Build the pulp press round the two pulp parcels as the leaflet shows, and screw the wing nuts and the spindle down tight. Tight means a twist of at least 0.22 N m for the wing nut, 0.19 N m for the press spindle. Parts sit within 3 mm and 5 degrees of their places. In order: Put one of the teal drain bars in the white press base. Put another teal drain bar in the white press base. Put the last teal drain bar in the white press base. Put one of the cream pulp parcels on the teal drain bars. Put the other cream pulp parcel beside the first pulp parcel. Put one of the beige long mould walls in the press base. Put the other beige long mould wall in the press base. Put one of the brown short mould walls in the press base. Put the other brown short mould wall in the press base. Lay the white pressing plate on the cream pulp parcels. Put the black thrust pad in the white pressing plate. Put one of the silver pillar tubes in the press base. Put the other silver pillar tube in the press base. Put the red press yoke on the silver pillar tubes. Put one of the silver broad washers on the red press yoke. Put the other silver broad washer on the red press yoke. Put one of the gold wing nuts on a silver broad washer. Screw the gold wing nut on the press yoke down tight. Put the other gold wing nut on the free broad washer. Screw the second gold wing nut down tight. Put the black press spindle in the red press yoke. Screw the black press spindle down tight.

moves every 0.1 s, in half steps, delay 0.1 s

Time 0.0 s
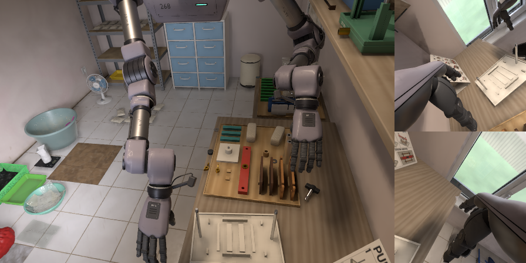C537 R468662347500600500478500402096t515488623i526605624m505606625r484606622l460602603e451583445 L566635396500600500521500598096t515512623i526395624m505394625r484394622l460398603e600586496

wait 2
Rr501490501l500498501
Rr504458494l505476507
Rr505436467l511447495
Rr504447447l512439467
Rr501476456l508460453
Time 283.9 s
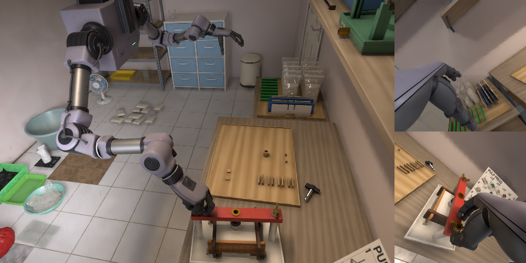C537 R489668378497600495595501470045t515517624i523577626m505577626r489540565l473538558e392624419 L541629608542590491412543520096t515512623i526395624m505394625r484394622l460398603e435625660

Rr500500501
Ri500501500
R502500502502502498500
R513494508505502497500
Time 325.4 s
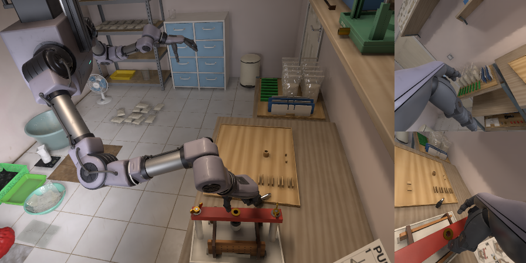C537 R521662378501600500585499553043t515506624i524586626m505543574r489540566l473537560e423625380 L478629599542591506410542488096t515512623i526395624m505394625r484394622l460398603e361625612

R536500553502484500500
R552500531500484500500
R555500501500486502500
R548500478500488502500
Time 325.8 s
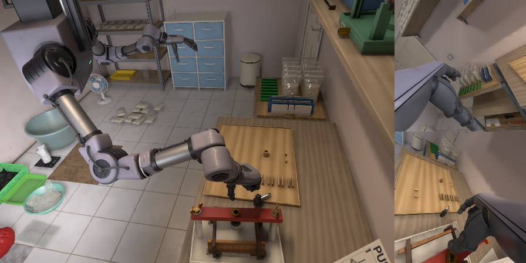C537 R527662388501600501578499563043t515506624i524586626m505543574r489540566l473537560e431626389 L478629600542590506410543488096t515512623i526395624m505394625r484394622l460398603e361625612

R530500456500490500500
R507500444498490500500
R481502446498492500500
R461502457500494500500
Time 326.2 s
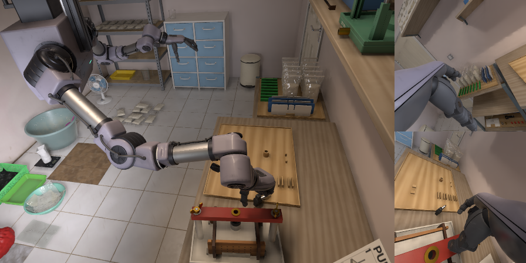C537 R533662381500600501572499569043t515506624i524586626m505543574r489540566l473537560e443617392 L478629599542590506410543488096t515512623i526395624m505394625r484394622l460398603e361625612

R444504480
R440502504500498500500
R452502522
R469502527
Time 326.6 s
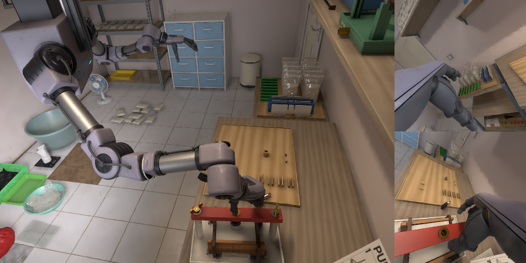C537 R523663375500600500570500571043t515506624i524586626m505543574r489540566l473537560e433620383 L478629599542591506410543488096t515512623i526395624m505394625r484394622l460398603e361625612

R486500508
R498500486
R502500474
R504500476
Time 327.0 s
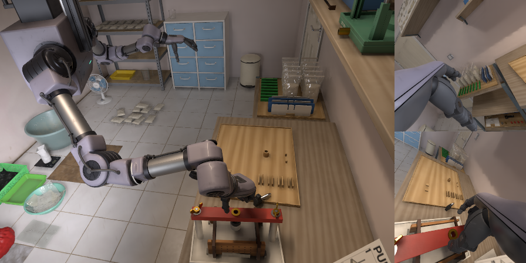C537 R519663377500600500570500571043t515506624i524586626m505543574r489540566l473537560e427622380 L478629600542590506410543488096t515512623i526395624m505394625r484394622l460398603e361625612

hold
R501500496
hold
Rt500502500i500497500
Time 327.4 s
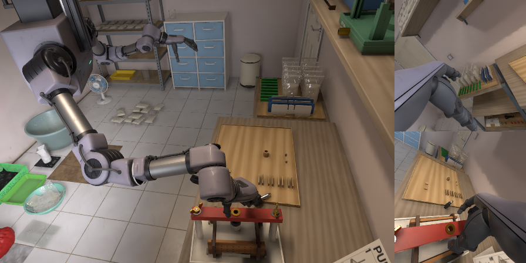C537 R519663374500600501570499571043t515506624i524586626m505543574r489540566l473537560e428620380 L478629599542590506410543488096t515512623i526395624m505394625r484394622l460398603e361625612

Rt500504500i499496500
hold
Rt500503500i500496500
Rt500503500i500496500
Ri500495500
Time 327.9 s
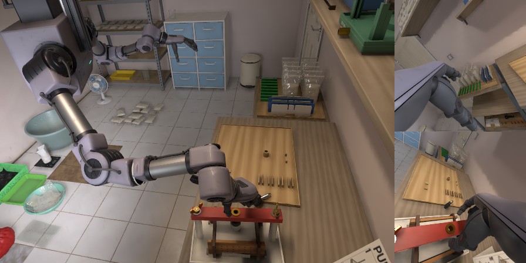C537 R519663374500600501570499571037t515510624i524582626m505543574r489540566l473537560e428620380 L478629599542590506410543488096t515512623i526395624m505394625r484394622l460398603e361625612

Rt500503500i500495500
Rt500503500i499495500
Rt500503500i499494500
Rt500504500i499494500
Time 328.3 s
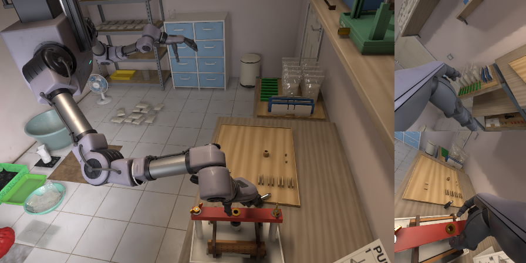C537 R519663374500600501570499571031t515514624i523576626m505543574r489540566l473537560e428621380 L478629599542590506410543488096t515512623i526395624m505394625r484394622l460398603e361625612

Rt500504500i499494500
Rt500504500i499494500
Rt500504500i499494500
Rt500504500i499494500
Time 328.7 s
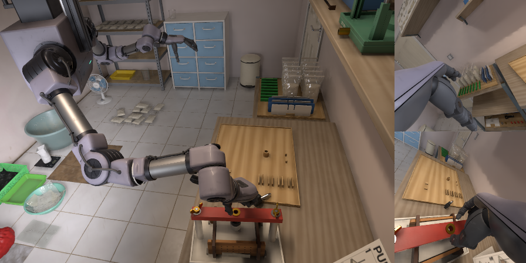C537 R519663374500600501570499571023t515518624i522568626m505543574r489540566l473537560e428621380 L478629599542590506410543488096t515512623i526395624m505394625r484394622l460398603e361625612

Rt500505500i499494500
Rt500505500i500494500
Rt500505500i500493500
Rt500505500i500493500
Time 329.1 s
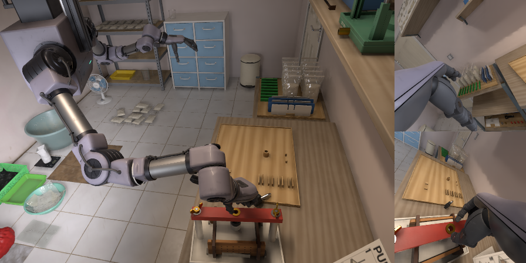C537 R519663374500600501570499571014t515523624i522561626m505543574r489540566l473537560e428621380 L478629599542590506410543488096t515512623i526395624m505394625r484394622l460398603e361625612

Rt500505500i499493499
Rt500505500i499493499
Rt500505500
Rt500505500i500497500
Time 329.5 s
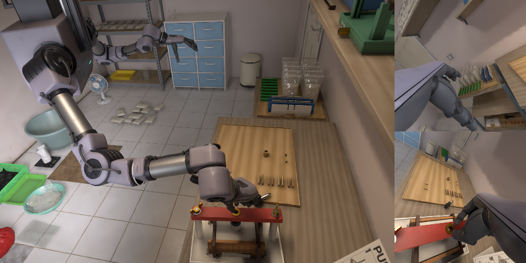C537 R519663374500600501570499571004t515529625i521552626m505543574r489540566l473537560e428621380 L478629599542590506410543488096t515512623i526395624m505394625r484394622l460398603e361625612

Rt500505500i500498500
Rt500506500
Rt500506500
Rt500506500
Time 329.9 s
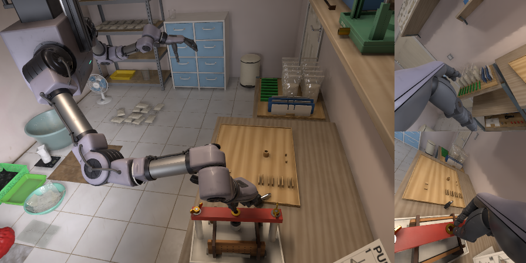C537 R519663374500600501570499571000t515535625i521550626m505543574r489540566l473537560e428621380 L478629599542590506410543488096t515512623i526395624m505394625r484394622l460398603e361625612

Rt500506500
Rt500506500
Rt501510496i499490496m500500499r500500499l500500499
Rt502521491i498479490m500500497r500500497l500500498
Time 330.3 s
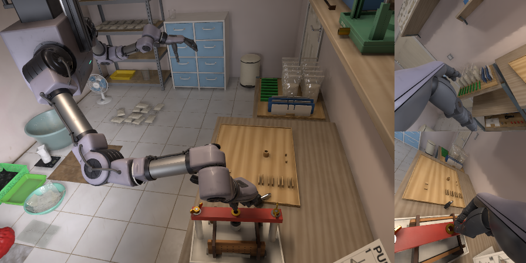C537 R519663374500600501570499571000t515540625i521551626m505543574r489540566l473537560e428621380 L478629599542590506410543488096t515512623i526395624m505394625r484394622l460398603e361625612

Rt504528485i498470483l500500497
Rt506536479i497464475m500500497r500500497
Rt508534480m500500497r500500497l500500498
R502498500t506508497i499494496m500500497l500500498
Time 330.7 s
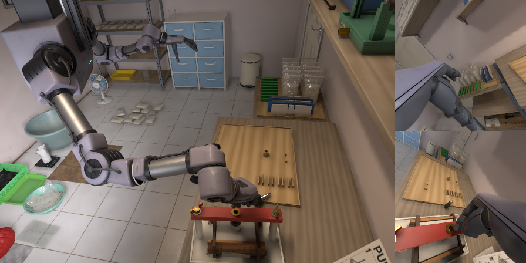C537 R519663374500600501570499571000t510554618i519534618m505544571r489540562l473537557e428621380 L478629599542590506410543488096t515512623i526395624m505394625r484394622l460398603e361625612

Rt509521488i499484487m500500497r500500497l500500498
Rt509521488i499483487m500500497r500501497l500500498
Rl500501498
Rm500500497r500501498l500501498
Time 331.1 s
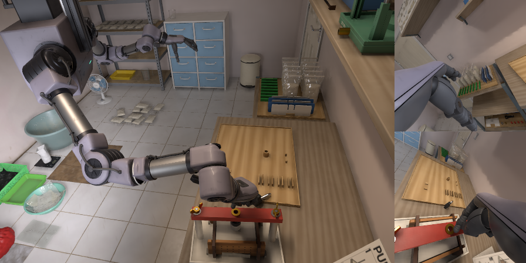C537 R520663374500600501570499571000t511557617i519533617m505546569r488541559l473537554e429620380 L478629599542590506410543488096t515512623i526395624m505394625r484394622l460398603e361625612

R500500498500504500500t508518490m500500497r500501498l500501498
R498500500500528500500m500500497r500501498l500501498
R496500501500554500500m500500497
R496502501500580500500r500501499l500501499
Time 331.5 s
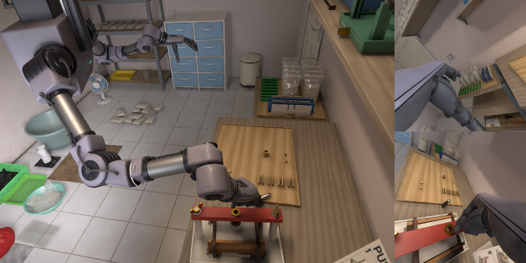C537 R520662374500600500579500561000t511558616i519533618m505547568r488542556l473539552e426621379 L478629599542590506410543488096t515512623i526395624m505394625r484394622l460398603e361625612

R498502502500598500500l500501499
R499500504500590498500
R499500504500576498500
R500500502500558500500
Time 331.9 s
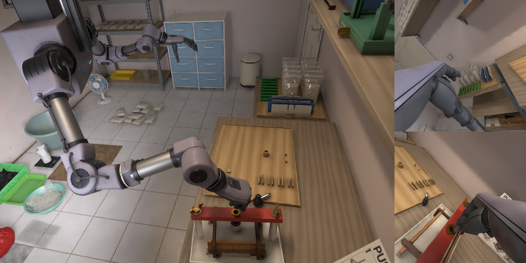C537 R519663374500600501600500502000t511559616i519533618m505548567r488543556l472540551e415629379 L478629600542591506410543488096t515512623i526395624m505394625r484394622l460398603e361625612

R500500500500544500500
R500500500498528500500
R500500500498516500500
hold
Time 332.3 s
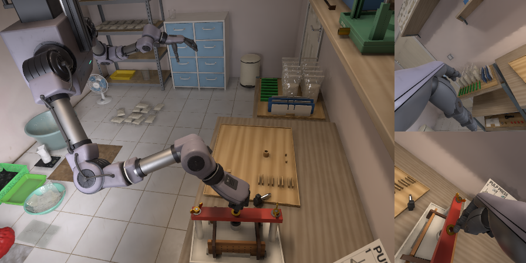C537 R519663374501600501596499474000t511559616i519533618m505548567r488543556l472540551e415634385 L478629600542590506410543488096t515512623i526395624m505394625r484394622l460398603e361625612

R502500502500502502500
hold
R500500500500500500500
hold
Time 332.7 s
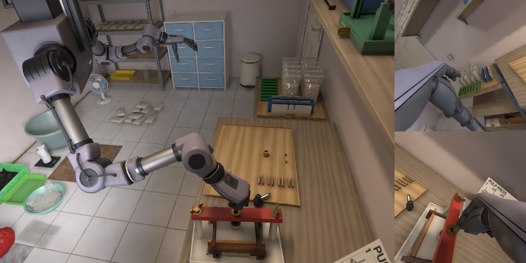C537 R519663375500600500596500472000t511559616i519533618m505548567r488543556l472540551e416635387 L478629600542590506410543488096t515512623i526395624m505394625r484394622l460398603e361625612

hold
R500500500500514500500
R500502500500524500500
R500502502500518500500
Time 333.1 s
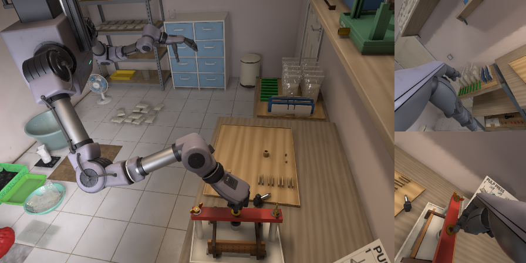C537 R519663374501600501594500465000t511559616i519533618m505548567r488543556l472540551e416635387 L478629599542590506410543488096t515512623i526395624m505394625r484394622l460398603e361625612

R500500500500508500500
hold
R500500500
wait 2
R500500500500526500500
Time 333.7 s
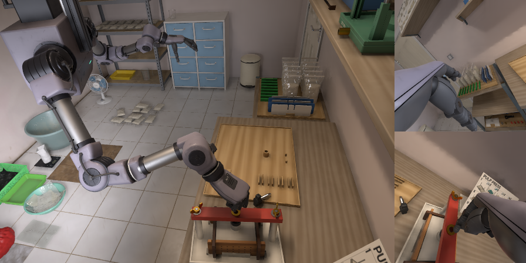C537 R519663375501600501592500460000t511559616i519533618m505548567r488543556l472540551e417636389 L478629599542590506410543488096t515512623i526395624m505394625r484394622l460398603e361625612

R500500500500552500500
R502502502500558500500
R502500502500550502500
R500500500500540502500
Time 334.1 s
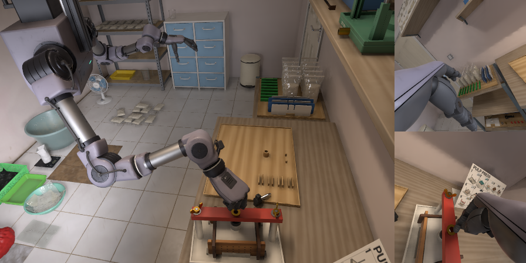C537 R519663375501600501577500436000t511559616i519533618m505548567r488543556l472540551e421639397 L478629600542590506410543488096t515512623i526395624m505394625r484394622l460398603e361625612

R500500500500532500500
R500500500498520500500
hold
hold
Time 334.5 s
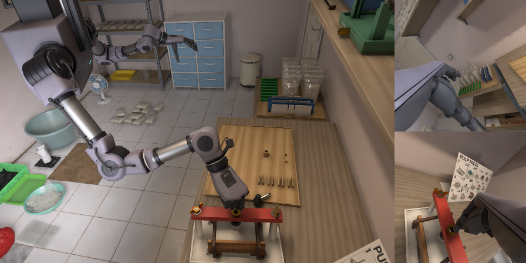C537 R519663375501600501560500420000t511559616i519533618m505548567r488543556l472540551e426639403 L478629600542590506410543488096t515512623i526395624m505394625r484394622l460398603e361625612

R500500500500528500500
R500500500502554500500
R501500504500558500500
R500500502500552502500
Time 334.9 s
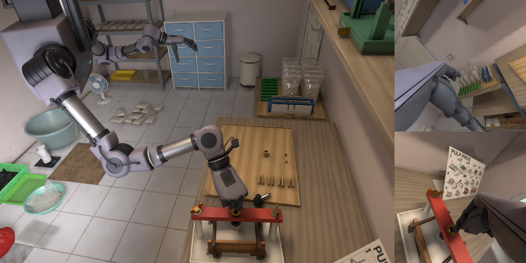C537 R519663374501600501543501410000t511559616i519533618m505548567r488543556l472540551e430638407 L478629599542590506410543488096t515512623i526395624m505394625r484394622l460398603e361625612

R498500500500544502500
R500500500500534502500
R500500500500522500500
R500500500500508500500
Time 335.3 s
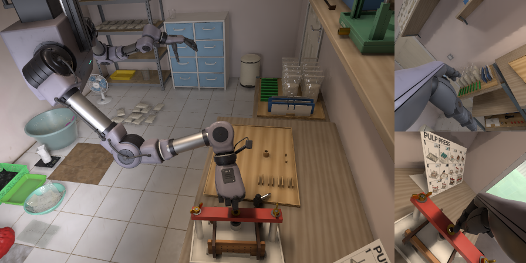C537 R519663375500600501512501401000t511559616i519533618m505548567r488543556l472540551e437635413 L478629599542590506410543488096t515512623i526395624m505394625r484394622l460398603e361625612

hold
hold
hold
R500500500500526500500
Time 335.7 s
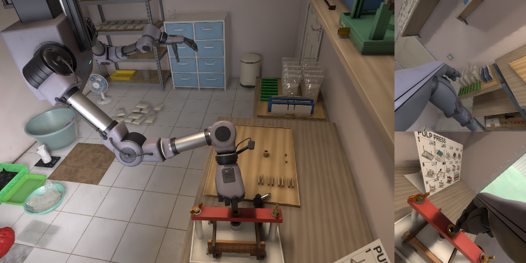C537 R519663375500600501508501400000t511559616i519533617m505548567r488543556l472540551e438635414 L478629599542590506410543488096t515512623i526395624m505394625r484394622l460398603e361625612

R500500500500552500500
R504498503500554500500
R502500500500542502500
R498502500500528502500
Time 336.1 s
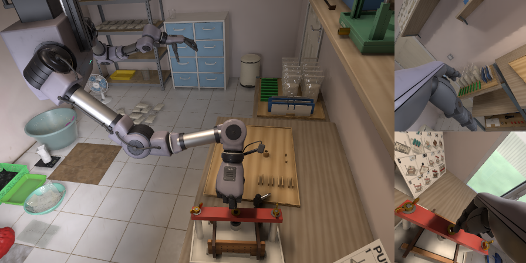C537 R519663375501600501476501403000t511559616i519533617m505548567r488543556l472540551e445629417 L478629600542590506410543488096t515512623i526395624m505394625r484394622l460398603e361625612

R500500500500518500500
R500500500500510500500
hold
hold
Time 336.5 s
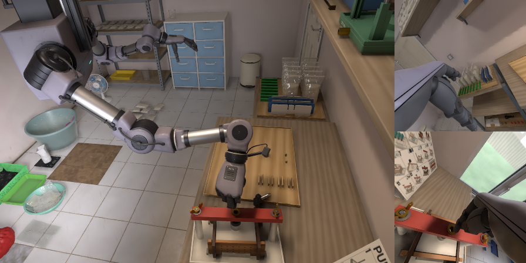C537 R519663375500600501465501406000t511559616i519533617m505548567r488543556l472540551e449626418 L478629599542590506410543488096t515512623i526395624m505394625r484394622l460398603e361625612

hold
Rt507511494i499488491m500499499r500500501l500500501
Rt502492503i501508503m500497502r500498504l500499504
Rt504468508i503528508m500496506r500500506l500499506
Rt503462508i503537508m500498505r500498508l500500506
Rt503466506i503533507m500499505r500498507l500499505
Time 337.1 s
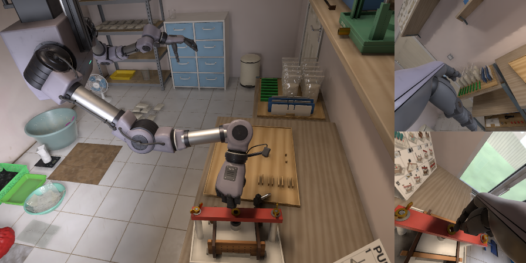C537 R519663375500600501465501406000t511553618i520538619m505545569r488542559l473539554e449625418 L478629599542590506410543488096t515512623i526395624m505394625r484394622l460398603e361625612

Rt504476503i502527504r500498504
Ri501510500m500499502r500499502
Rl500499501
hold
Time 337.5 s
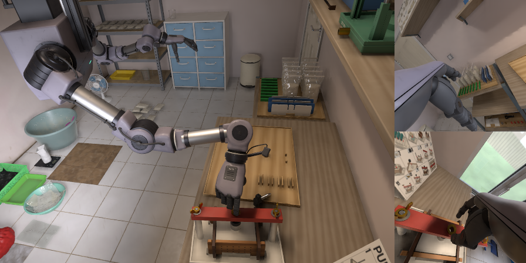C537 R519663375500600501465501406026t514518624i523574626m505544574r489540566l473538559e449625418 L478629599542590506410543488096t515512623i526395624m505394625r484394622l460398603e361625612

hold
R498492502
R496478501
R496468501500496500500
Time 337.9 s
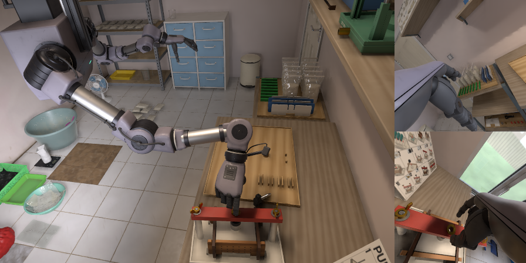C537 R519662375500600501465501406027t515517624i523575626m505543574r489540566l473537560e449626418 L478629599542590506410543488096t515512623i526395624m505394625r484394622l460398603e361625612

R498462500500490500500
R500470500500474500500
R500484500500452500500
R498498498500430500500
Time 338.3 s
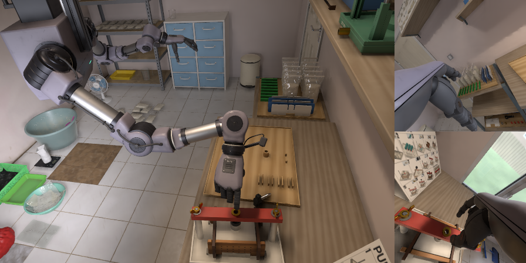C537 R518655375501600501479501402027t515517624i523575626m505543574r489540566l473537560e447627417 L478629599542590506410543488096t515512623i526395624m505394625r484394622l460398603e361625612

R499502496500414500500
R501500496500404500500
R502500498500402498500
R502500498500398498500
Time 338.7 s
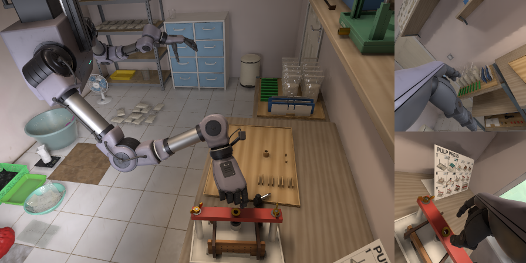C537 R518655374500600501540501408027t515517624i523575626m505543574r489540566l473537560e434636409 L478629599542591506410543488096t515512623i526395624m505394625r484394622l460398603e361625612

R501500496500398498500
R501500496500402498500
R502500498502398498500
R502500500502400498500
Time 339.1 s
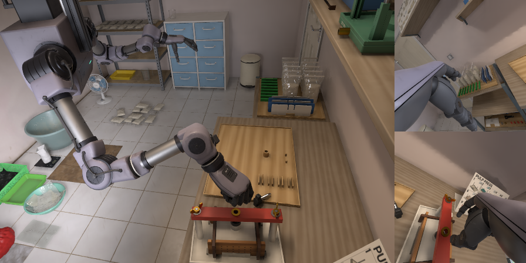C537 R519655374500600499591500459027t515517624i523575626m505543574r489540566l473537560e420635390 L478629599542591505410543488096t515512623i526395624m505394625r484394622l460398603e361625612

R502498500502400498500
R502498498504402501500
R504498499504400501500
R506498499502400498500
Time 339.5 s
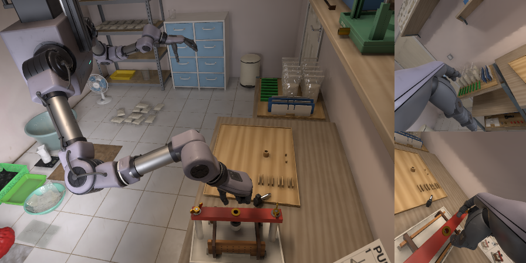C537 R519655374499600499595501532027t515517624i523575626m505543574r489540566l473537560e417624376 L478629599542590506410543488096t515512623i526395624m505394625r484394622l460398603e361625612

R504498499502404498500
R504498501502410500500
R504498503502426500500
R501506504502446500500
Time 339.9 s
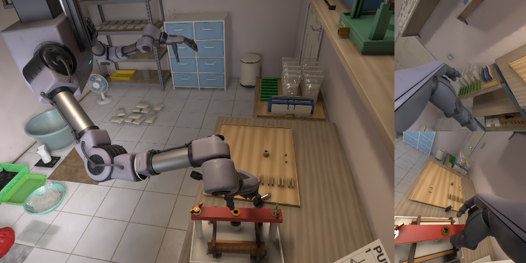C537 R520655374501600500555499584027t515517624i523575626m505543574r489540566l473537560e432617380 L478629599542590506410543488096t515512623i526395624m505394625r484394622l460398603e361625612

R500522502500470502500
R500534502500486502500
R500536502
R500528498
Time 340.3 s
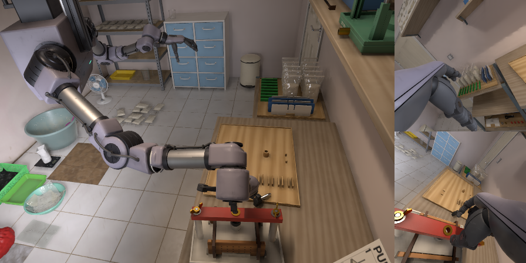C537 R520660375500600501536499593027t515517624i523575626m505543574r489540566l473537560e443612387 L478629600542590506410543488096t515512623i526395624m505394625r484394622l460398603e361625612

hold
R500504500t500504500i500497500
Rt500505500i499495500
R500500500t500505500
